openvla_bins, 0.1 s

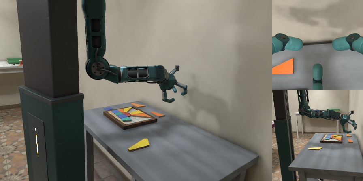R 220 27 1062, 58 62 53, 11 59 -80, 51, tips 0 -34 139, 29 17 139, -29 17 139. Base. Camera 1230, 4 -97 -25

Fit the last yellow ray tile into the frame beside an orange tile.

120 136 112 135 140 134 87 128 128 128 128 128 128 128 128 128 128 128 128
